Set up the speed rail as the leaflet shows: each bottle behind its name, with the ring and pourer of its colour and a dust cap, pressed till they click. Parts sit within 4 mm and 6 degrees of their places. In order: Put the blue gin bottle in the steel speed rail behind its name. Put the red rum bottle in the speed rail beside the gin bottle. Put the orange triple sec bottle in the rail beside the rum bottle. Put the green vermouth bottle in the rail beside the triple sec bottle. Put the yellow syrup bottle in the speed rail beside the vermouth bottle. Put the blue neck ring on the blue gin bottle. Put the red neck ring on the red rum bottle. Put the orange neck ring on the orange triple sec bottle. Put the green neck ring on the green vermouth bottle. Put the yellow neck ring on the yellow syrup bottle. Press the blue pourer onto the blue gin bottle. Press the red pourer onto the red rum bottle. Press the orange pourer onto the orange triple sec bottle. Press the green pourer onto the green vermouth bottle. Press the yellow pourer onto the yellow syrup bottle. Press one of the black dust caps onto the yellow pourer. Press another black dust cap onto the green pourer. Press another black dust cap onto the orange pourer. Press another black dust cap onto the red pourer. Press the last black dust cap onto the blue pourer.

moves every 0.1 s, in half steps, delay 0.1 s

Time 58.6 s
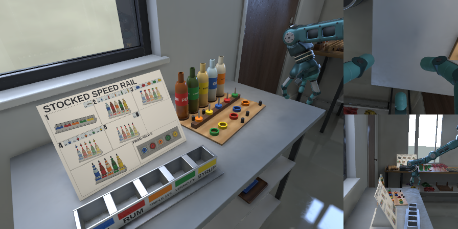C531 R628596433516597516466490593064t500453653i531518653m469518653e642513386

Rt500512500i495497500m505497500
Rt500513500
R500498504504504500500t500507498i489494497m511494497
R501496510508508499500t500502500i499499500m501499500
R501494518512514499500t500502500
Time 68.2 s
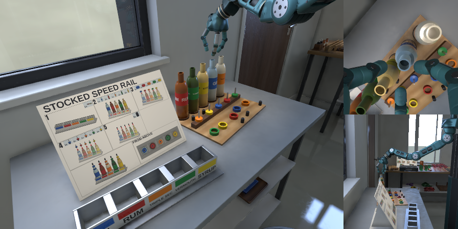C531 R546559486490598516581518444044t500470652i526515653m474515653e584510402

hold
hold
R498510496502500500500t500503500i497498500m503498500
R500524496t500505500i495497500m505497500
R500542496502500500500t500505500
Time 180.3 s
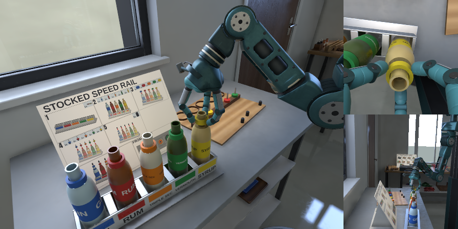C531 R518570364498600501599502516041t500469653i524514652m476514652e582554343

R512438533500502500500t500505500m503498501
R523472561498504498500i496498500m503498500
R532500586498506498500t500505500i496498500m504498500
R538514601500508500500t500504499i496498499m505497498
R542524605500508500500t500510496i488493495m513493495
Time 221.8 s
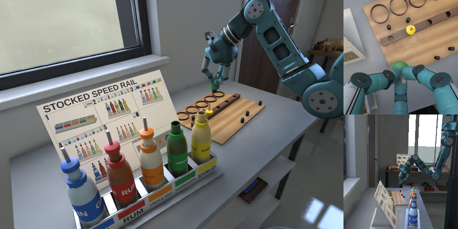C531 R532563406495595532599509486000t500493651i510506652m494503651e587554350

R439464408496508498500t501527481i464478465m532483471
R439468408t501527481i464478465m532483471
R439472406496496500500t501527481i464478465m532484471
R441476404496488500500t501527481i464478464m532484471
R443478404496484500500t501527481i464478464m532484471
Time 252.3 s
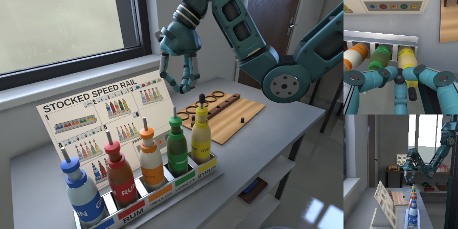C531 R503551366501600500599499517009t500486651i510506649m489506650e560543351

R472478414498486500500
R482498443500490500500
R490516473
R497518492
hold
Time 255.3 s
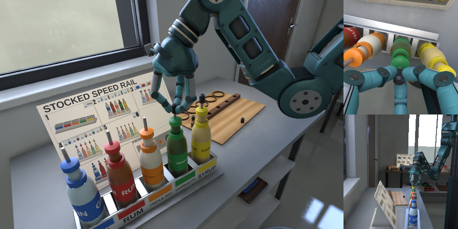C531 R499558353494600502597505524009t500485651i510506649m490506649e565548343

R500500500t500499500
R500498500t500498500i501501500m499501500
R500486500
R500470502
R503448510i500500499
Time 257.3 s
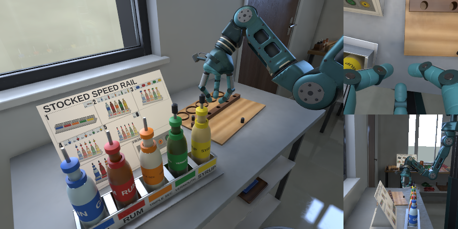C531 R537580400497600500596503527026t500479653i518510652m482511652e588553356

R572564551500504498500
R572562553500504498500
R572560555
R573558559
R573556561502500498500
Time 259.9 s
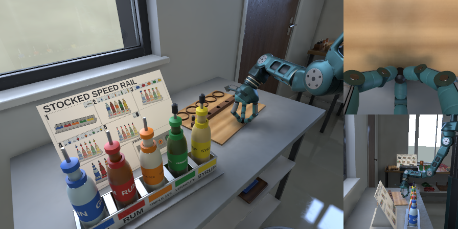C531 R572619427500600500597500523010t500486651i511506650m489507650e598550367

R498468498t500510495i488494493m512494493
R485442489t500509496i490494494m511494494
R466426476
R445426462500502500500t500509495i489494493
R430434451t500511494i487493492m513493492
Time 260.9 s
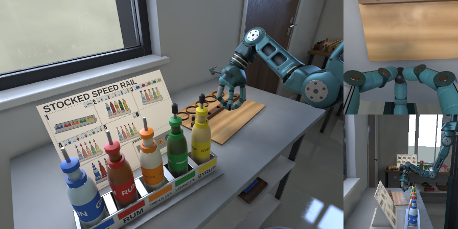C531 R548590410501600500598499522009t500486651i510506650m489506650e591553357

R420442448500490502500
R420444448498488502500
R420444446498488500500
R418444448500488500500
R418444446500488500500
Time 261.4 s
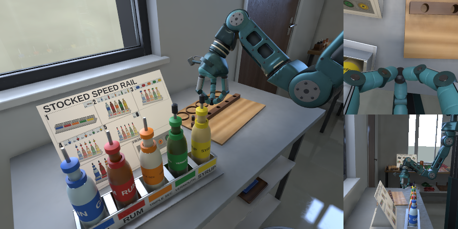C531 R527575396501600500595499530009t500486651i510506650m489506650e579550359

R418444446498488500500
R418444446498488502500
R420446446498488502500
R423448441500488500500
R427450433500490500500
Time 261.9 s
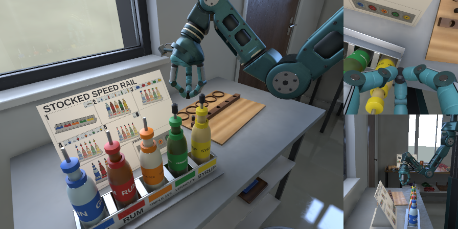C531 R506561382500600500591500540009t500486651i510506650m489506650e563542359

R430454427500494502500
R438460416498502502500
R445466410498512500500
R455472403500518500500
R460476399500518502500
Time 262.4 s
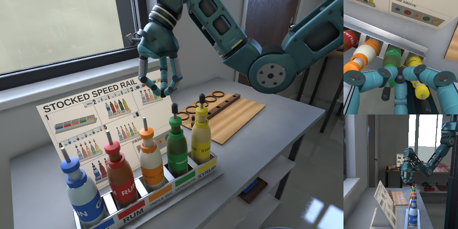C531 R489551362501600499592499539009t500486651i510506650m489506650e550537350

R465482406500516502500t500511494i487494493m513493493
R470490420500514502500t500509495i491496495m510495495
R482508449i490496495m510495495
R492522477500504500500i490496494
R498520494i490496494
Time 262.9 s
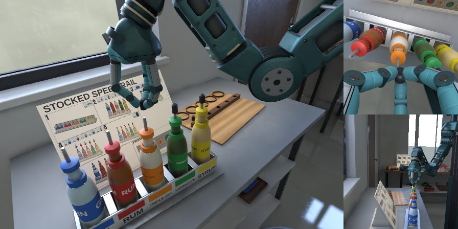C531 R482549342500600500596500528010t500486651i511506650m489507650e547536340

Ri490496495
Ri490496495
Ri490496495
Ri490496495m511495494
R500502500498500500500i490496495m511495494
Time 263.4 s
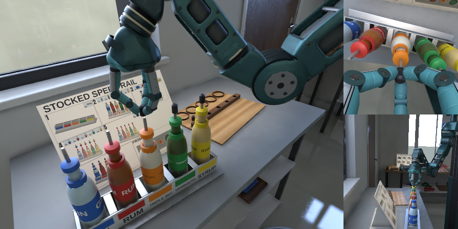C531 R482551342500600500596500528010t500486651i511506650m489507650e548537340

R502502502496500498500i490496495m511495494
R502504502496500496500i490496495m511495494
R500504500496500498500i490496495m511495494
R500504500496500498500i490496495m511495494
R502504500496500498500i490496495m511495494
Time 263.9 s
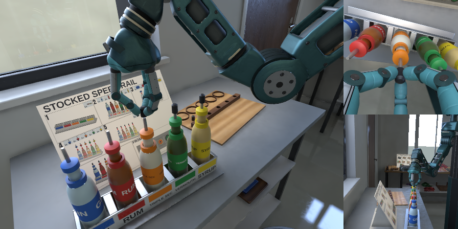C531 R482552342501600497596500528010t500486651i511506650m489507650e548537341

R502508502496500498500i490496495m511495494
R500514502i490496495m511495494
R500522500i490496495m511495494
R500526500i490496495m511495494
R500526500i489496495m511495494
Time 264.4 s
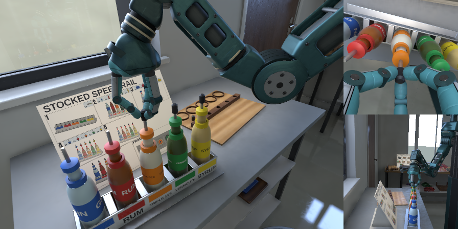C531 R482555342503600495596499528010t500486651i511506650m489507650e550538341

R500522500i489496495m511495494
R502522500i489496494m512494493
R502526500t500511495i487495493m513494493
R500526500t500513494i485494492m515493492
Rt500514493i485494492m515492491
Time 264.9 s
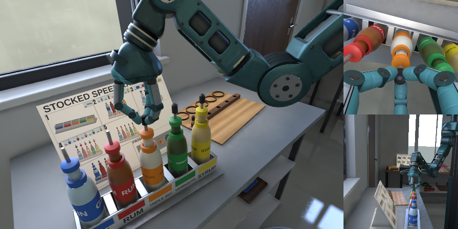C531 R482558342501600495596501528009t500486650i510506649m489506649e551539341

Rt500513494i485491491
hold
hold
R500514500500500498500
R500508500500500500500t500510495i489494494m511493494
R500504500t500504498i496498498m504498498
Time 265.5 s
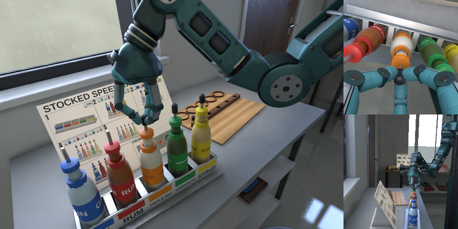C531 R482558342500600495596501528009t500486651i510506649m489506649e551539341

R500502500t500499500i501500500m499500500
R500502500t500499500
R500498500t500498500i501501500m499501500
R500484500
R500466502
R503450512500502500500
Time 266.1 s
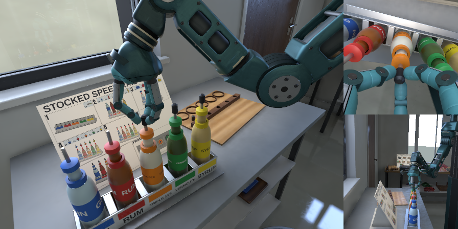C531 R482556342501600495596501528014t500483651i512507649m487507650e550538341

R508446527500504500500t500499500i501501500
R518472557500510500500t500498501i503502502m497502502
R524504586500516500500t500497501i505503502m496502502
R532528602500520498500t500497501i505503502m496502502
R532536606502522500500m497502502
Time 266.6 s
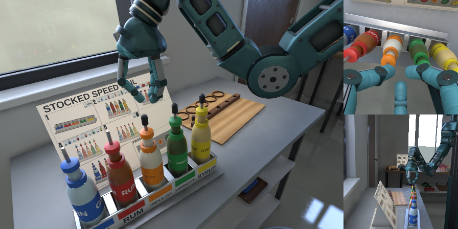C531 R486549355500600495598501519020t500481652i516509651m484509651e551537349

R536542602502522500500i502501501m498501501
R541548597502522500500
R547554589502522500500
R550558585504524500500
R552564580504524500500
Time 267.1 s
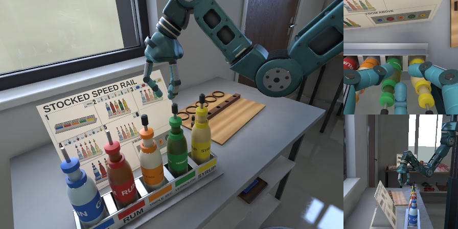C531 R496562381499600495600501499025t500479652i518510652m482510652e562543357

R554566578502524500500m499500500
R554568576502524498500
R552568576502526500500
R546570579502526500500
R540570581502526500500
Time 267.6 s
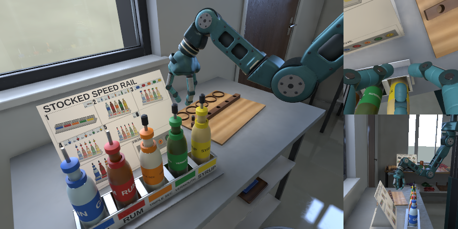C531 R510579401499600497597500477026t500479652i518510652m482511652e574548359

R530570586504526500500
R525570588504526500500
R517568589504526500500
R511566589504526500500
R508568586502526500500
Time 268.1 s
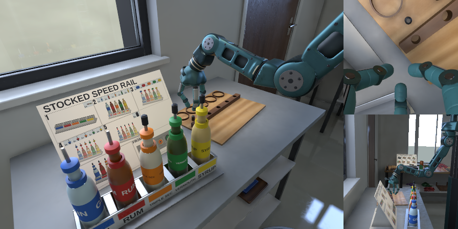C531 R517597423499600498589500455026t500479652i518510652m482511652e575545367

R506568578502524502500
R504558548
R499544520
R498524504504500500500
hold
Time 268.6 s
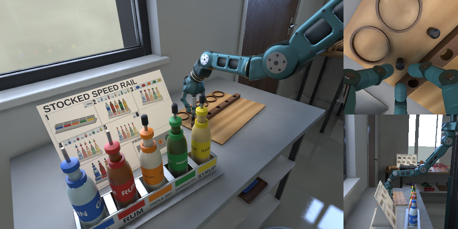C531 R518612437499600499583500444026t500479652i518510652m482511652e572539375

hold
hold
R498510500t500502500i498499500m502499500
R498522498500502500500i498499499m503498499
R498528498t500507497i491495495m510494495
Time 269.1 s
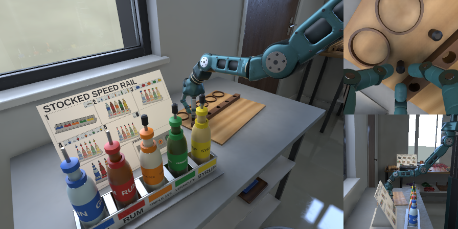C531 R518614437499600500583501444024t500480652i517510652m482510652e571538376

R498524500t500501500i499499500m502499499
R500514500t500505498i493496497m507496497
Rt500509496i489494494m511494494
Ri488493494
R500500500t500510495i488493493m511493493
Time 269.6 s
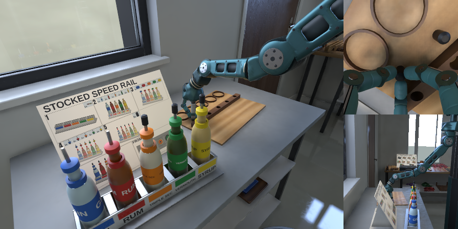C531 R518618436499600500582501443011t500485650i512507649m489506649e570537377

Rt500512494i486492492m514492492
R500498500i485491491m514492491
R500482500
R500464496
R497436480498496500500
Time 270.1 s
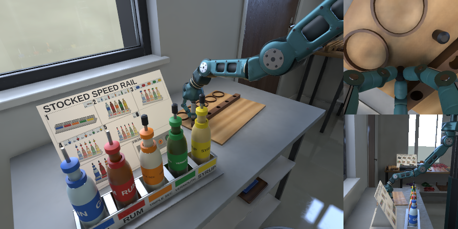C531 R518615437499600500582501443010t500486650i511506649m490506649e571539375

R493418460498492500500
R489418435500488500500
R486428415500484500500
R483432403498482498500
R481434403498482498500
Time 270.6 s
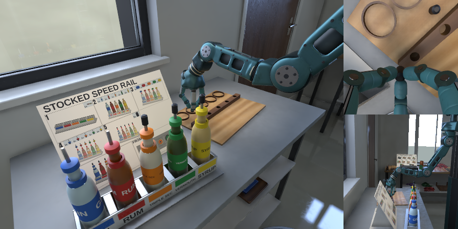C531 R516596422498600501587502451010t500486650i511506649m490506649e576547363

R475434406498482498500
R467434408498480500500
R455432413498476500500
R448432418498472498500
R440432424498468498500
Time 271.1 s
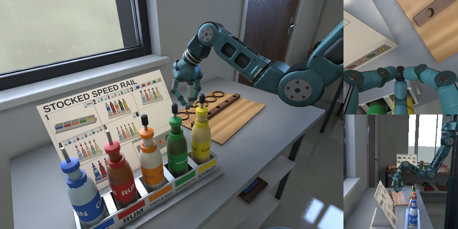C531 R508579399499600500595501468010t500486650i511506649m490506649e572548356

R433434429498466500500
R427436431498466500500
R425438433500466500500
R427442429500464500500
R432446423498466500500
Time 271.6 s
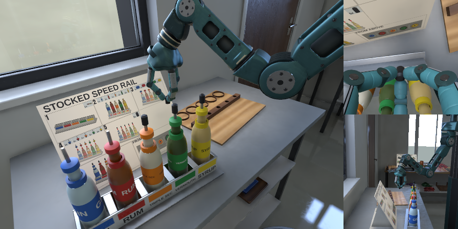C531 R490563381499600500600501498010t500486650i511506649m490506649e556539355

R436452415498472500500
R439456408500478500500
R447464402500484500500
R452468399500486502500
R458474395498488502500
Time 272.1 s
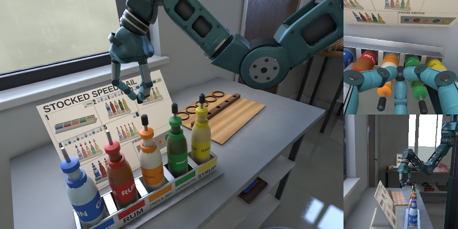C531 R474551357500600500598500519010t500486650i511506649m490506649e543531346

R460478395498488500500
R465482400500488500500
R468486414500488500500
R480504443
R490518473t500512493i486490491m513491492
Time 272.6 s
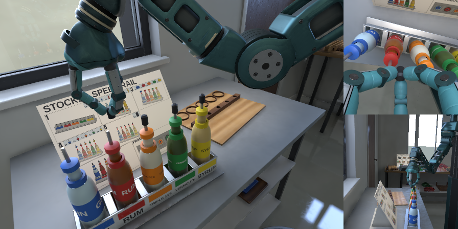C531 R465547332500600500596500529010t500486650i511506649m490506649e537525335

R497518492i486490491m513491492
Ri486490491m513491492
Rt500512494i486490491m513491492
R500500500500500502500i486490491m513491492
Ri486490491m513491492
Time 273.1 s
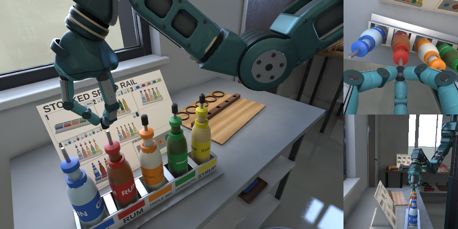C531 R464549331500600499596500529010t500486650i511506649m490506649e537526334

Ri486490491m513491492
R500500500i486490491m513491492
R502504500i486490491m513491492
R504508500500500502500i486490491m513491492
R504512498500500504500i486490491m513491491
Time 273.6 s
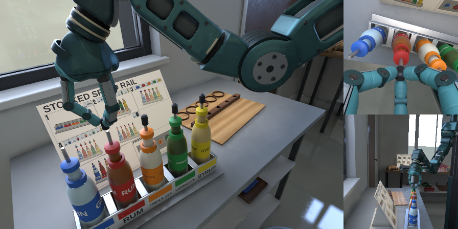C531 R464550330499600499596501529010t500486650i511506649m490506649e538527334

R504516498502500504500i486490491m513491491
R504524498i486490491m513491491
R500528500i486490491m513491492
R500526500i486490491m513491492
R500524502i486490491m513491492
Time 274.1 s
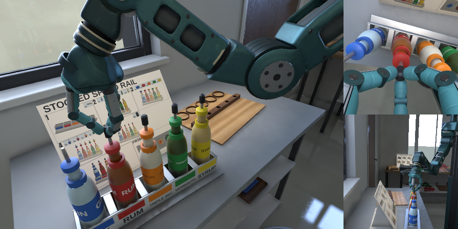C531 R465556330497600501596503529009t500486650i511506649m490506649e541530334

R502522500i486490491m513491492
R502528500i486490491m513491492
R500528500i487490492m513491492
hold
hold
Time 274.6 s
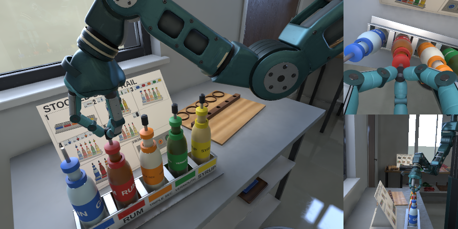C531 R465557330495600501595504529009t500486650i511506649m490506649e542531334

R500516500500500498500
R500508500t500509496i489494494m511494494
R500506500t500503499i496498498m504498498
R500504500t500499500i500500499m499500500
R500502500500500500500i501500500
R502498500t500499500m499500500
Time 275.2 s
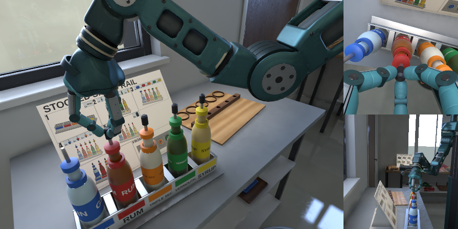C531 R465556330496600500595504529012t500484651i512507649m489506649e542531334

R500486500
R500468502
R505446512t500500499
R514438525500502500500t500499500i502501501m497502501
R526462554500506498500t500497501i504502502m495503502
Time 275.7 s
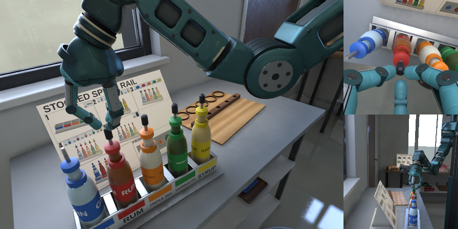C531 R465549332495600501595504529013t500483650i513507650m488507649e539528335

R538492579500510498500t500496502i504503502m495503502
R545516597500514498500i504502502m496502502
R548522601500514500500
R548524601500512498500m498501501
R549524599500512498500
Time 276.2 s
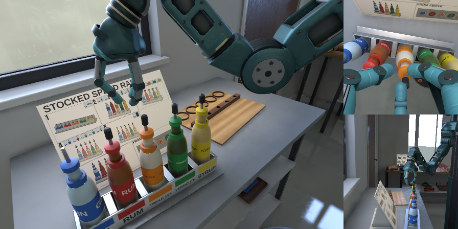C531 R476549353496600501598504520024t500480652i518510652m483510652e546534346

R550524601500514498500t500499500
R550524601500514498500
R549526599500514498500
R551532596500514500500
R555538590500518500500
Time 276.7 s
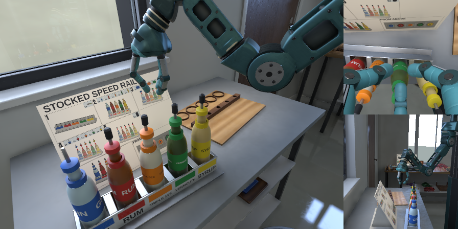C531 R489555379497600500600503508025t500479652i518510652m482510652e556538358

R559542588500522500500
R558548584500524498500
R558552582500524498500
R556554580500524498500
R554558580500526500500
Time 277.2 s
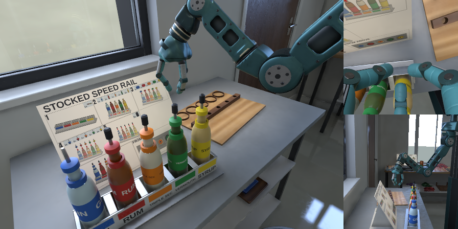C531 R503567401498600500599502488026t500479652i518510652m482510652e567543363

R550562581502528500500
R548564581502530500500
R546564581500530498500
R544564581500530498500
R544564581502530500500
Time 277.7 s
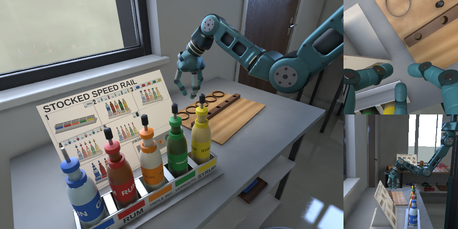C531 R517585424499600499592501461026t500479652i518510652m482510652e574544368

R544566581502530500500
R544566581502530500500
R544564579502530500500
R542566573502528500500
R535568564500524500500
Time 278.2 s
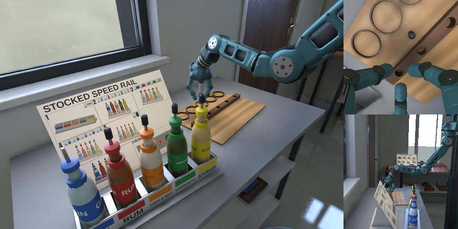C531 R528600443499600500580500440026t500479652i518510652m482510652e577540377

R521560539
R507544516502504500500
R500522502
R498506500
hold
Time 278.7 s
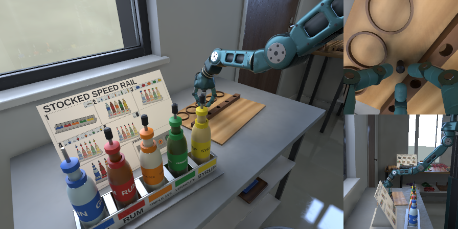C531 R532612450500600500575500433026t500479652i518510652m482510652e576536382

hold
R498512498500502502500t500502500i498499500m502499500
R498524498i497498499m503498499
R500528498t500507497i490494495m510494495
R500526500t500501500i499499500m501499500
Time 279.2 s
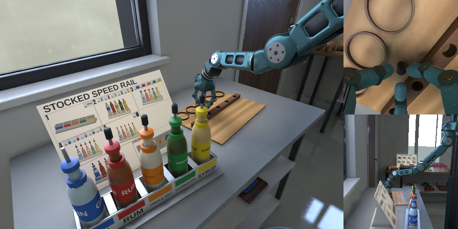C531 R532615449499600500574501433021t500480652i516509652m484509652e575534384

R500516500t500505498i494497497m506496497
R500506500t500505498i494497497m506496497
Rt500507497i492495496m508495496
Rt500507497i492495496m508495496
Rt500508497i491495496m509495496
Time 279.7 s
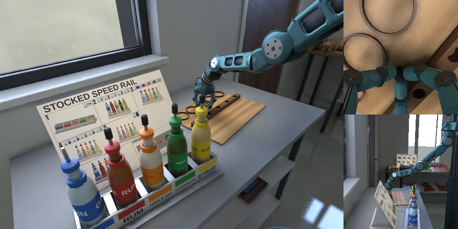C531 R532618449499600500574501433011t500484651i511506650m489506650e575533385

R500498500i491494495m510494495
R500484500t500509496i490494494m511494494
R500466496t500510495i489493493m512493493
R493442480500496500500t500511494i488493492m512493492
R483424461500490500500t500512494i487492492m513492491
